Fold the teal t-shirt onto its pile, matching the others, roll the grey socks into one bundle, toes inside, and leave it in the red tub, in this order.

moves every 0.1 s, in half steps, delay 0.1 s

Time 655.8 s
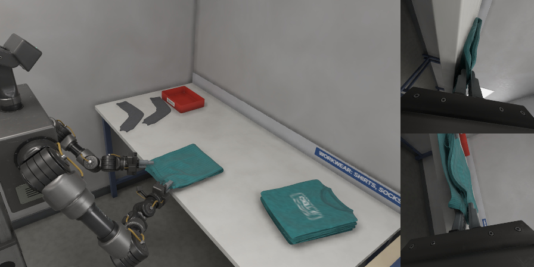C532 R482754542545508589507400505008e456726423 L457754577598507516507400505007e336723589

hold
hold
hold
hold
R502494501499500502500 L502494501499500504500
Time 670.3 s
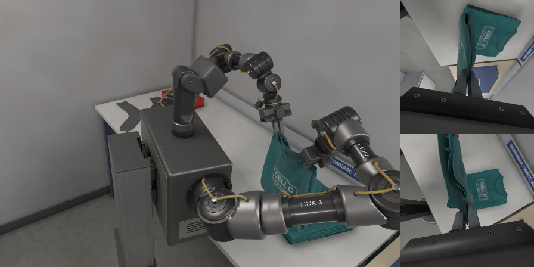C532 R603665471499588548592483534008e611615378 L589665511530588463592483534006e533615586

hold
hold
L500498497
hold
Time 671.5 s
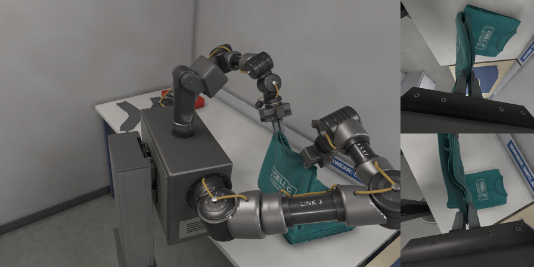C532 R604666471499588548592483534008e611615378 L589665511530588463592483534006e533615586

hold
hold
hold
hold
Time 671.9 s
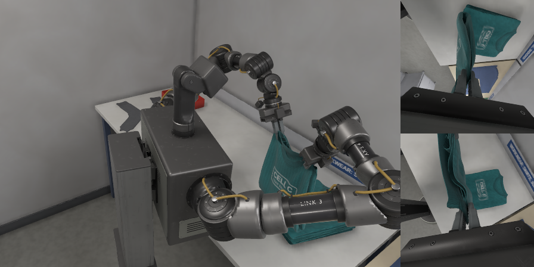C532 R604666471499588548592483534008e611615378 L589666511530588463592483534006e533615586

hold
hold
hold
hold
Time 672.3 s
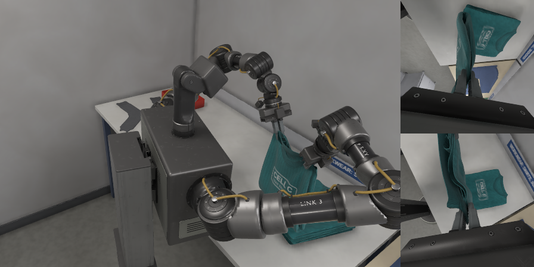C532 R604666471499588548592483534008e611615378 L589666511530588463592483534006e533615586

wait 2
R499504502 L499504502
R499512504499500502500 L498512503499500502500
R499524509498500506500 L499524509497500505500
R501532513497500508500 L501534513497498508500
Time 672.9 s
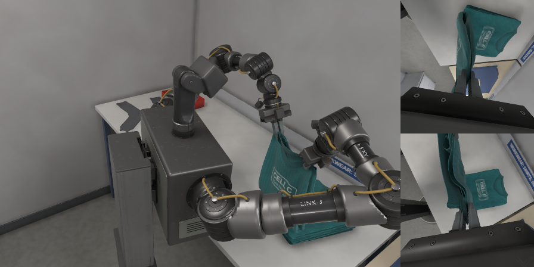C532 R604667472498588548592483534008e612615378 L589667511530588463592483534006e533616586

R507538515497498508500 L507538515497498508500
R512540514496498509500 L512540514496500509500
R522536513498500510500 L522536513496500509500
R531532512498500510500 L530532513496500509500
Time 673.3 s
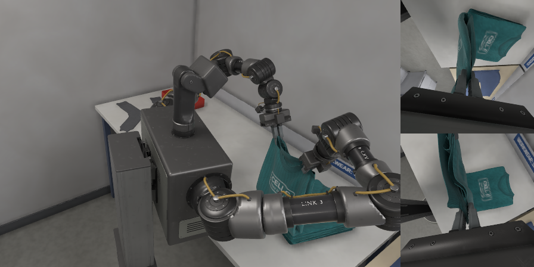C532 R605674474493589546593490535008e614620382 L590674514525589461593490535006e534621588

R538530512496500509500 L537528514496500509500
R540530513496500509500 L540530513498500510500
R539530515496500509500 L540530513498498510500
R535530512497500508500 L537530514497498508500
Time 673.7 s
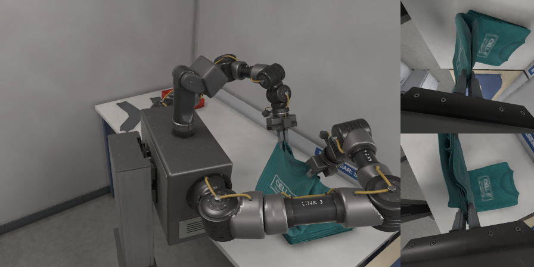C532 R612681477486589543594497535008e616625386 L597681517518589458594497535006e538625586

R534532511497500508500 L534532514497500508500
R535532512498500506500 L534532514498500506500
R534532514498500506500 L534532511498500506500
R534532511497500508500 L534532511498498506500
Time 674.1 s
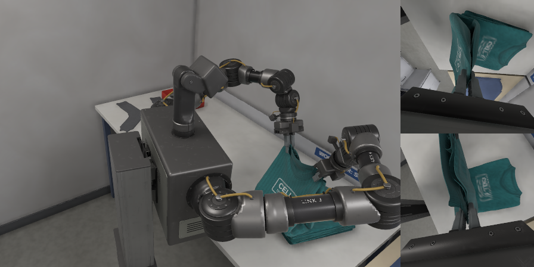C532 R620687480481589542594503535008e617628391 L605687520513589457594504535006e543629582

R534532511497500508500 L534534511498498506500
R532534513498500506500 L532534513498500506500
R531534512498500506500 L532534513498500506500
R531534512497500505500 L532534513497500505500
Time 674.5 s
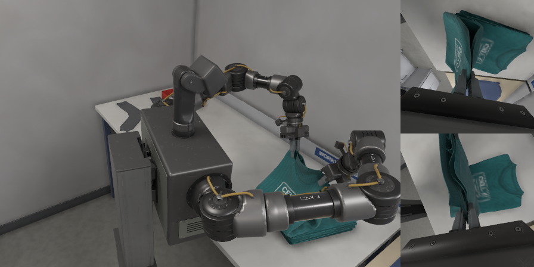C532 R627695483476589540593509535008e617632398 L612695522509589455593509535006e548632577

R529532511497500505500 L529532511497500505500
R525528510 L523528509498500506500
R517520507500500503500 L515520506
R510512502 L510510502
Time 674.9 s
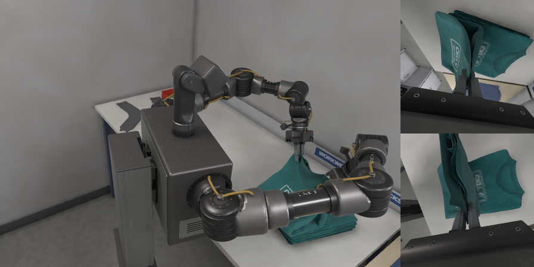C532 R633701485473588538593513535008e617634406 L618701525505588453593513534006e554635571

R503504500499500502500 L504502501500498500500
L500500500
hold
R500498500
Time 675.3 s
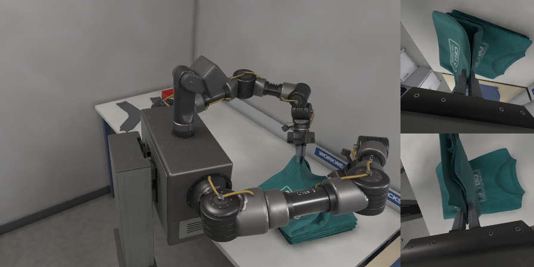C532 R634703485472588538593514535008e617635408 L619703525505588453593514535006e555635570

hold
hold
hold
hold
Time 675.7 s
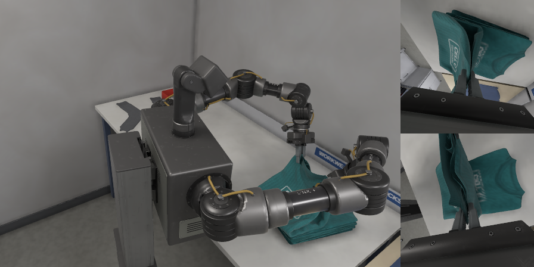C532 R634703485472588538593514535008e617635408 L619703525505588453593514535006e555635570

hold
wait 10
R497500500 L497500500
R494500498 L494500498 B502500500
R492500497 L492500497 B504500500
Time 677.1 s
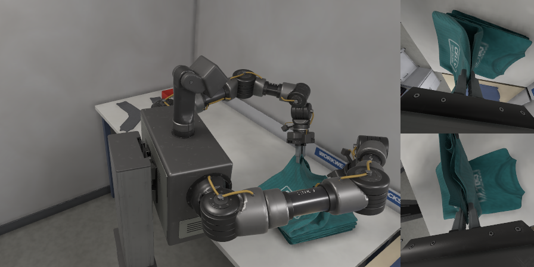C532 R634703485472588538593514535008e617635408 L619703525505588453593514535006e555635570

R491500496 L491500496 B505500500
R489500495 L489500495 B506500500
R485500494e502496480 L485500494e492498511 B508500500
R481500492 L482500495e489494512 B509500499
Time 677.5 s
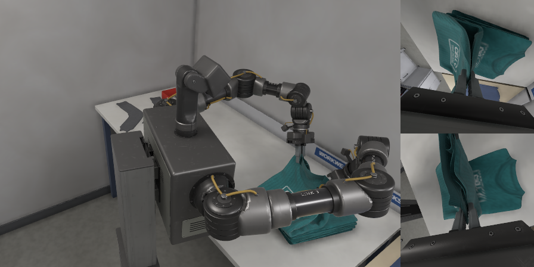C532 R634703485472588538593514535008e619636407 L619703525505588453593514535006e555636573

R480500491 L480500491e488496514 B510500499
R478498490 L478500490499502502500e489504516 B511500499
R475498490 L477498491 B513500500
R472500491 L473500493 B514500500
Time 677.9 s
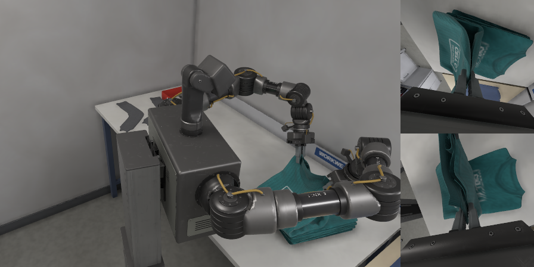C532 R634703485473588538593514535008e623635404 L619703525504588453593514534006e557636577

R471502492 L470500491 B514500500
R470500491 L468500490 B515500499
R468498487 L468498487 B516500499
R469500485 L468500487 B516500500
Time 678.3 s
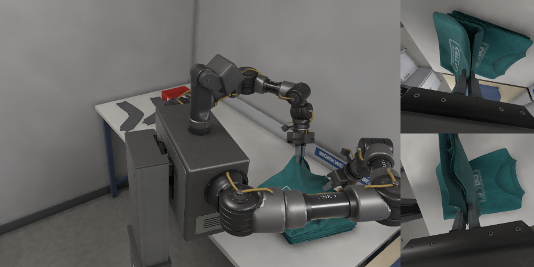C532 R634703485473588538593514535008e630637401 L619703525504588453593514534006e560637583

R468500487 L468500487 B516500500
R466498489 L468498487 B516500500
R465498488 L466500489 B517500500
R466500486 L465500488 B517500500
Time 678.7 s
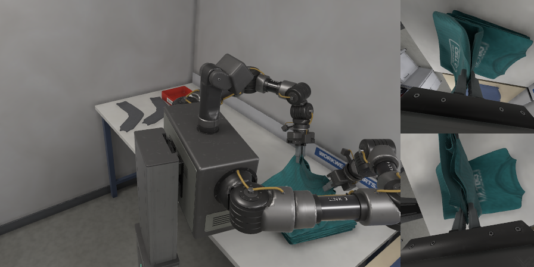C532 R634703485473588538593514535008e636638399 L619703525504588453593514534006e563638589

R468500487 L468500487 B517500500
R468500487 L468500487 B517500500
R468500487 L468500487 B516500500
R468500490 L469498488 B515500499
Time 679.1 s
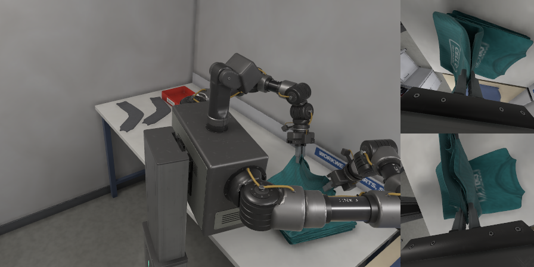C532 R634703485473588538593514535008e643639398 L619703525504588453593514534006e567640595

R468498490 L469498488 B515500499
R471498489 L471500489 B514500500
R474500489 L472500491 B513500500
R477500491 L475500490 B512500500
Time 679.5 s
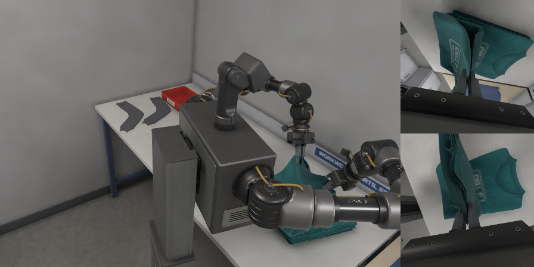C532 R634703485473588538593514535008e649641397 L619703525504588453593514534006e571641599

R477498491 L477498491 B511500500
R479498492 L479498492e493496507 B510500500
R480500493 L480500493e493496507 B509500500
R483500493e498496496 L485500494 B508500500
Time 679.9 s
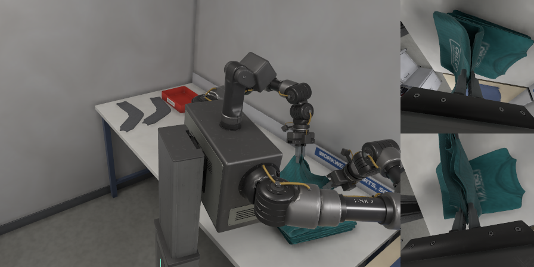C532 R634703485473588538593514535008e654641397 L619703525504588453593514534006e574641602

R487500494e498494496 L489500495 B507500500
R491498496 L491498496 B505500501
R492500497 L492500497 B503500501
L494498498 B502500500
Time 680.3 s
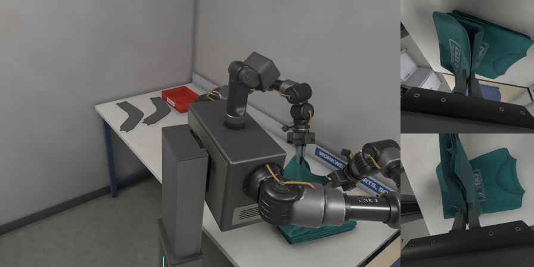C532 R634703485472588538593514535008e656641397 L619703525504588453593514534006e576641604

hold
hold
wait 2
R502502501 L502502501
R508506503499500502500 L508506503499500502500
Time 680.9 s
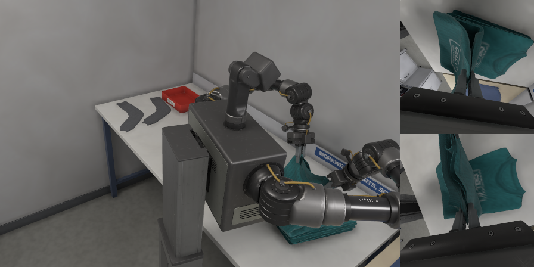C532 R634703485472588538593514535008e657641397 L619703525504588453593514534006e576641604

R515512506499500504500 L515514506498500503500
R523518509498500506500 L523520509499500504500
R529524511498500506500 L528524512498498506500
R531528512498500506500 L531526512498498506500
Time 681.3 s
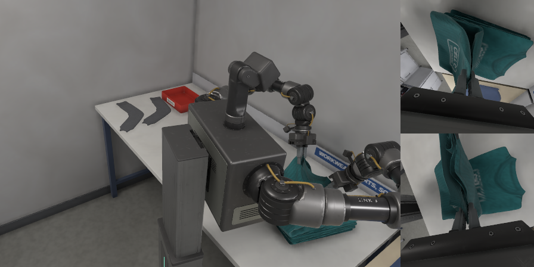C532 R637705486470588538592516535008e657642398 L622705526502588452593516534006e578642603

R531530512497500508500 L531530512497500508500
R531530512497500508500 L532530513497500508500
R532530513497500508500 L532530513498498506500
R532530513498500506500 L531530512498498506500
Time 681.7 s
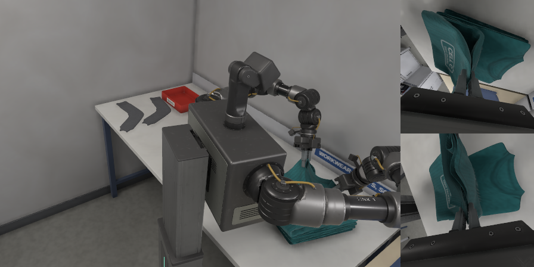C532 R643711488466587536591522535008e657646403 L628711528498587450592522534006e581646600

R531530512498502506500 L531530512498500506500
R529530511497500508500 L529532511497500508500
R529532511497500508500 L529532511497500508500
R531532512497500505500 L531532512498500506500
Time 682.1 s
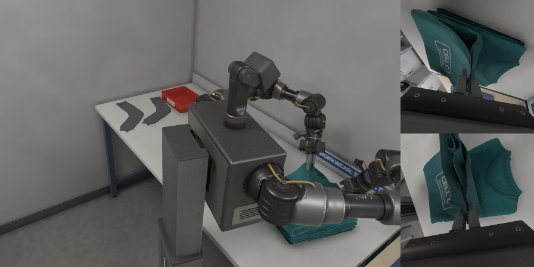C532 R650718491461586534590527534008e658649408 L635718531494586449590527534006e586648596

R529532511497500505500 L531532512498500506500
R529532511497500508500 L528532509497500508500
R528534509497500508500 L528534509497500508500
R528534509497500508500 L528534509497500508500
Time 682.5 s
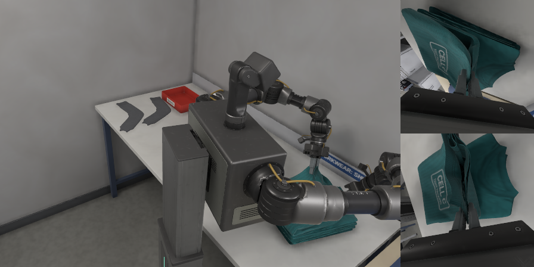C532 R656725493457584533589532534008e657651417 L641725533489584447589532533006e591651590

R526534511496500509500 L528536509499500509500
R525534510496502509500 L525536510498498510500
R523532509497502508500 L523532509497498508500
R520528507497500508500 L520526507498500506500
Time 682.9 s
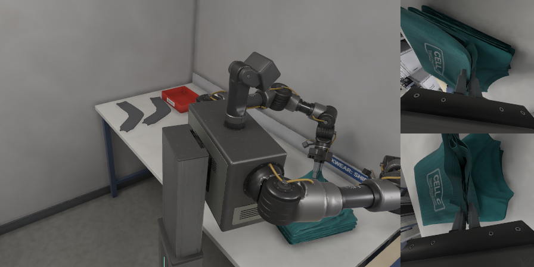C532 R662732496452582531586539533008e655654429 L647732535484582445586539532006e598654579

R513520506 L512520504499500504500
R507512505499500502500 L508512503
R503506500 L503506502
hold
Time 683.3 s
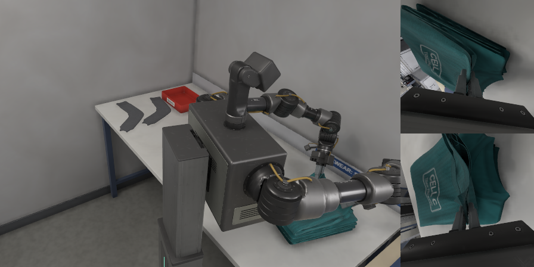C532 R665736497449580530585542532008e652656439 L650736537481581444585542532006e603656570

hold
R500500500
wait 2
R502502501 L500500500499500502500
R504502501 L503502502
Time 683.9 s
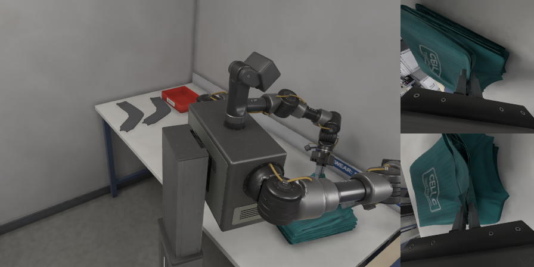C532 R665737497449581530585542532008e652656440 L650737537481581444585542532006e603656570

R506506502499500502500 L508506503
R512508501498500503500 L509510504500500503500
R512512504 L511512505499500504500
R515512503499500502500 L514512508
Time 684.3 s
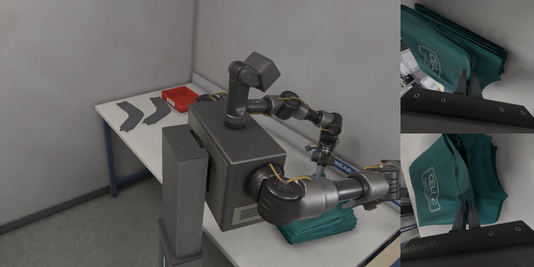C532 R666738497448580529584543532008e650657444 L651738537480580444584543532006e605657566

R515512503499500502500 L514510508499500502500
R515508503499500502500 L513508506499500502500
R510506502 L508506506
R506504502 L505504503499500502500
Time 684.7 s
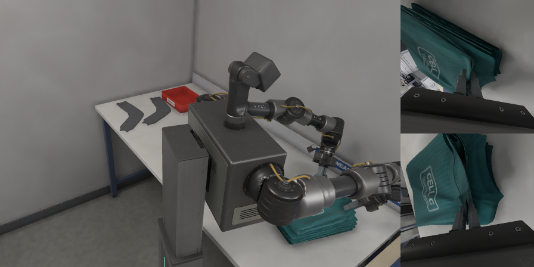C532 R669740498446580528584545532008e647660450 L654740539479580443584545531006e607660558

hold
hold
R503502500500500500500
hold
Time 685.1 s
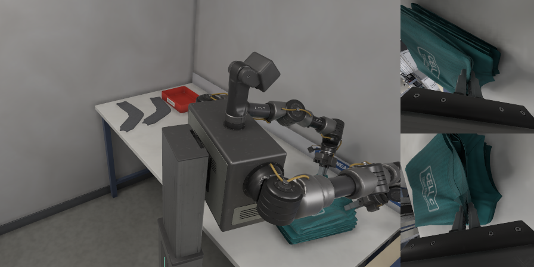C532 R670740498446580528584545531008e646661451 L655740539478579443583546531006e607661557

hold
hold
R500502500
hold
R502502501500500500505 L502502501501500498503
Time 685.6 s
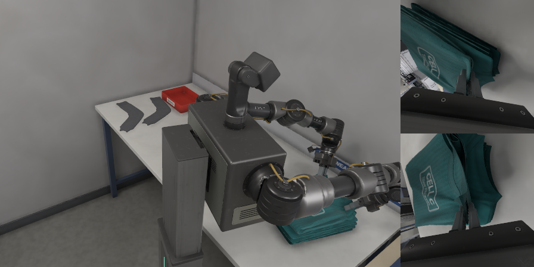C532 R670740498446579528583545531008e646661451 L655740539478579443583546531006e607661557

R502504501501500498500 L502504501
R504506501501500496510 L503506502502500497512
R504506501502500494500 L504506501503500495500
R505504503502500494509 L504504501503500492508
